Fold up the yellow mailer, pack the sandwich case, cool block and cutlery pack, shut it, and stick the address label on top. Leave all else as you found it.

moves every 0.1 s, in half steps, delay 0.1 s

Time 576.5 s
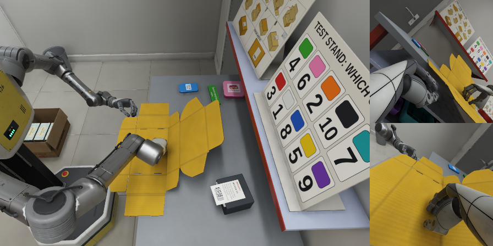C551 R468727384496600498516502599021t515532634i525568635m507568634r489570631e418643295 L424741457543504410410509457003t517460634i525440635m507440635r489439632e308704524

R497518495 L500512411498506500500e503554449
L500504403500508500500e496558441
Rm500502502 L502500402500506500500e492560432
Ri500502501 L500498403500506502500
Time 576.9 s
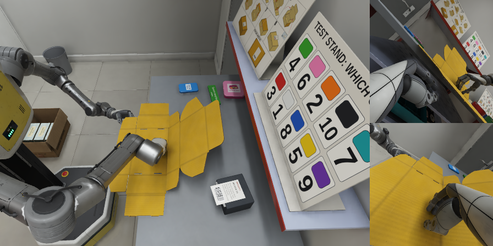C551 R468727384496600498516502599021t515531634i525568635m507568634r489570631e419643295 L424744438540502408409509461004t517460634i525440635m507440635r489439632e309715513

Rt500501500 L500498401498506500500
Rm500503502 L500498401498506500500
Ri500503501 L502498402
Rm500504502 L498494409500504498500
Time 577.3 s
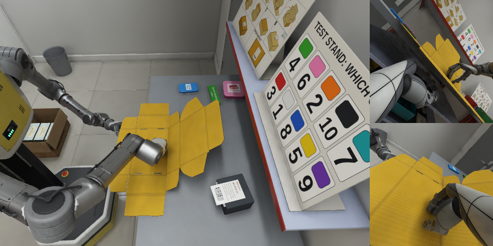C551 R468727384497600499516502599021t515531634i525568635m506568635r489570631e419643295 L424744417536500407407509464004t517460634i525440635m507440635r489439632e307727495

L492474442508504494500
Ri501503501m500504502 L488452483516502487500
L487450503525500482500
Ri501504501m500504502 L490456506531502477500
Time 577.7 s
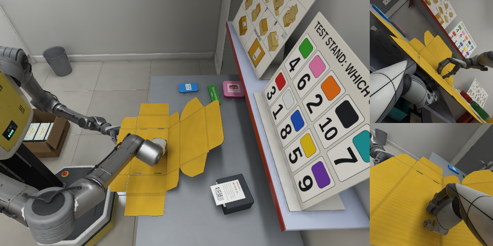C551 R468727384497600499516501599021t515532634i525569635m506569635r489570631e419643295 L422737407534506406407518467004t517460634i525440635m507440635r489439632e301734477

L497462503536504472500
Rt500501500m500504502 L501466502538506471500
Rm500504502 L503468503538508471500
L503468503540510473500
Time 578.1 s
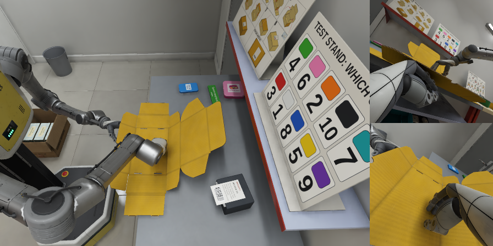C551 R468727384496600499516502599021t515532634i525569635m506569635r489570631e419643295 L421731407534523409413543478003t517460634i525440635m507440635r489439632e301733480

L503472503541512475500
Ri500504502 L504472501541514475500
L504474499541516475500m501495501
L506474500541518477500
